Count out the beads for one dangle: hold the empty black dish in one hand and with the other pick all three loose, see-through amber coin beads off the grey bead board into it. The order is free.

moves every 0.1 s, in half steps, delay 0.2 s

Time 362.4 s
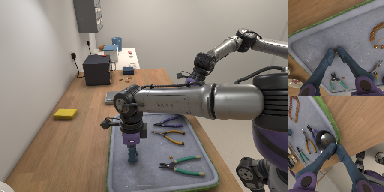C529 R545602410462588472571547552003e628540473 L491610347499600500497500600009e558534309

hold
L499510502
L500500500
L505484507
L514462518501498498500
L530452535504496497500e510474498
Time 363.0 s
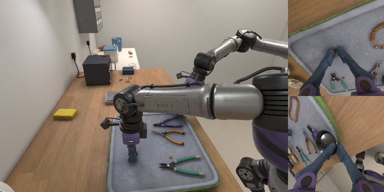C529 R545602410463588472572547552003e628540473 L491610347500600500497500600008e559533308

L547460554504492495500e510474498
L560472569503488495500
L567480577504488493500
L568484580504488491500
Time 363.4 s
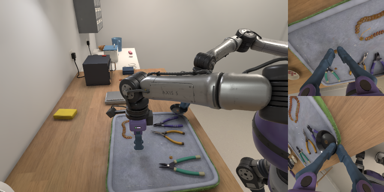C529 R545602410462588472572547552003e628540473 L499601356502600502493498600008e561528308

L570486581504488491500
L570488581504488491500
L569488582506486492500
L568490580506488492500
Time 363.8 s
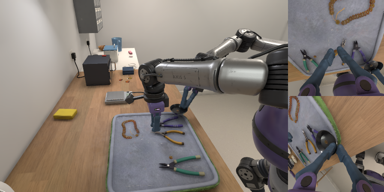C529 R545602410463588472572547552003e628540473 L515597374507600505483496598008e560523312

L567490577504490493500
L561492572503492495500e496470540
L553496564504494495500e497474538
L543506552504496497500
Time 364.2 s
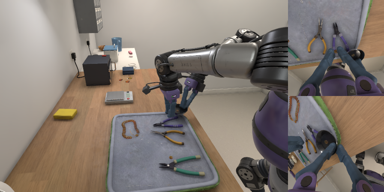C529 R545602410462588472572547552003e628540473 L530595392512599508474495596008e559517320

L531518537
L518526522501498498500
L506526510
L501518503
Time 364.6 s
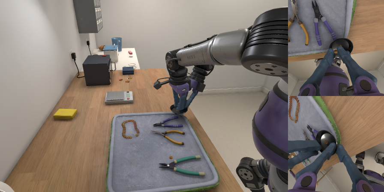C529 R545602410462588472572547552003e628540473 L539597402513599510472494596008e558514327

L500508500
hold
hold
L500500500500500500507
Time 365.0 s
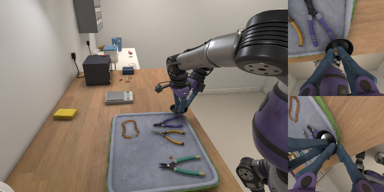C529 R545602410462588472572547552003e628540473 L539600403513599510471494596008e557515327

hold
hold
hold
L497490496
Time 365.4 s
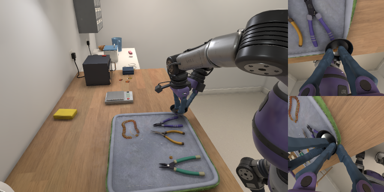C529 R545602410463588472571547552003e628540473 L539600403513599510471494596015e557515327

L497470492500502500500
L493464474501508503503
L482472445500518504500
L476488422497526505500
